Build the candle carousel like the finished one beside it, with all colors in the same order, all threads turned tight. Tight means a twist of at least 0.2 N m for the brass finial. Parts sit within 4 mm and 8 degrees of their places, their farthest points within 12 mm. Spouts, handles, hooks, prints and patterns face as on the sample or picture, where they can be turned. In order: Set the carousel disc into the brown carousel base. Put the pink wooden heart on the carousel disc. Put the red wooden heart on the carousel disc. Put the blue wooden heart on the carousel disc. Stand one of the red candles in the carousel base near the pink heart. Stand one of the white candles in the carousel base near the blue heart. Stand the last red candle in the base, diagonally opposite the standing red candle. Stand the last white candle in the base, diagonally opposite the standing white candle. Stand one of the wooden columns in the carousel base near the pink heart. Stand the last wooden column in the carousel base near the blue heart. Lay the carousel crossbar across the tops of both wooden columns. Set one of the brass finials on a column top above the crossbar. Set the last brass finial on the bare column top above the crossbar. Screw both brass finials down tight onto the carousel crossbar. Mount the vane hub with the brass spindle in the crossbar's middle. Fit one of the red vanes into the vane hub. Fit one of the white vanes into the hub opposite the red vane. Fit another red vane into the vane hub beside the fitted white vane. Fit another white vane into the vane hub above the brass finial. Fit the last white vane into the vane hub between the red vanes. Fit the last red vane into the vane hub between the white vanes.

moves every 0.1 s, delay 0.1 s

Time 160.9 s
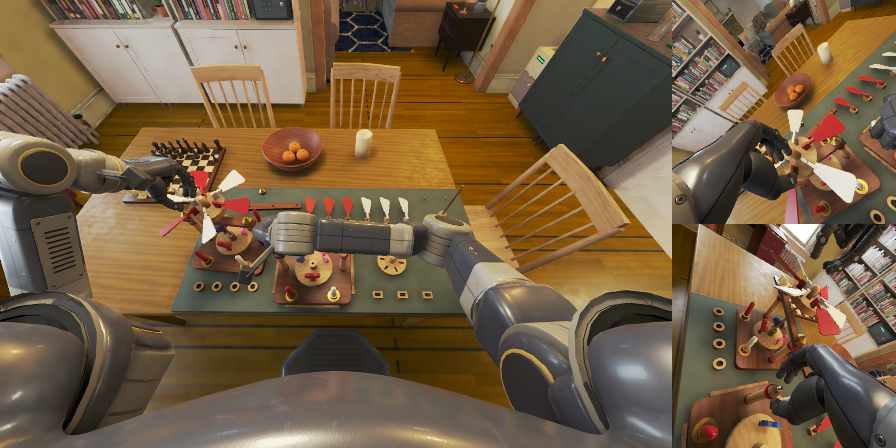C558 R464636311502600504424499565029t515525625i524568625m506569625r490540566l478539560e559606301 L419602325500600500483500402023t515473625i524434625m506434625r490460566l479461559e394608253 E500558

R501477499t500493500e496488509
R501469499e494485511
R501461499e491482512
R501457499e489479513
R501457499e488478513
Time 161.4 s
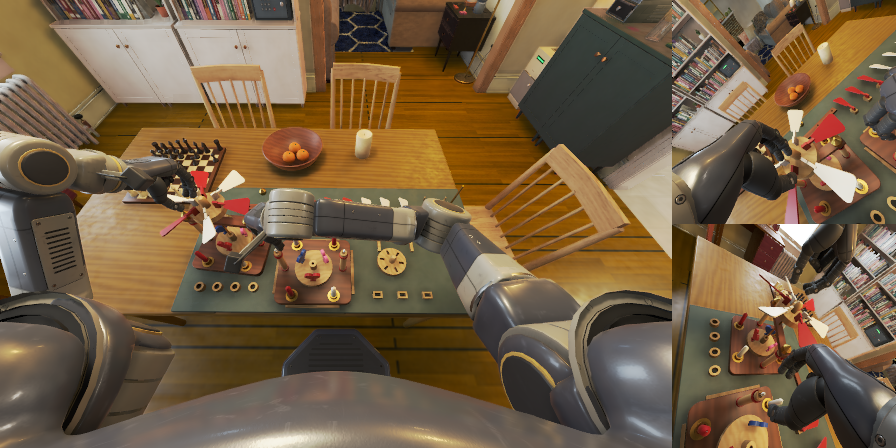C558 R464621311502600504424499565046t515516625i524577625m506578625r490540566l478539560e556600306 L419602325500600500483500402023t515473625i524434625m506434625r490460566l479461559e394608252 E500558

R501459498e488478511
R501465498e490479509
R501472499
R501480499
R501487499
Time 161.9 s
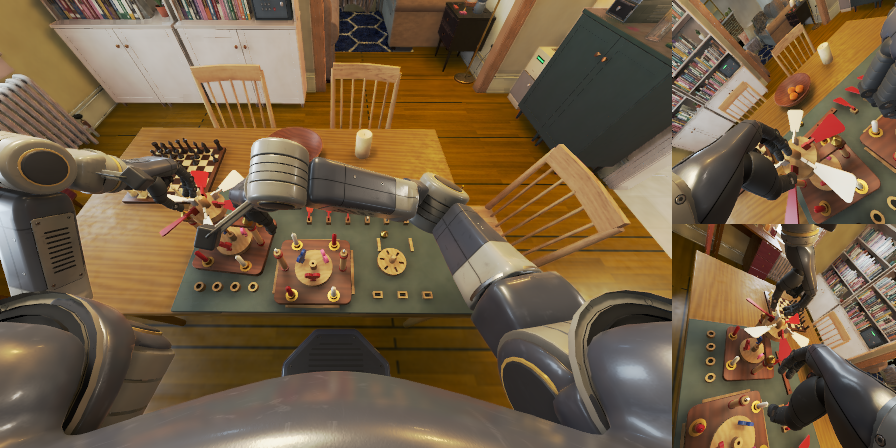C558 R464602311502600504424499565046t515516625i524577625m506578625r490540566l478539560e550588311 L419602325500600500483500402023t515473625i524434625m506434625r490460566l479461559e394608253 E500558

R501494499
hold
hold
B500501500
B500506500
B500517500
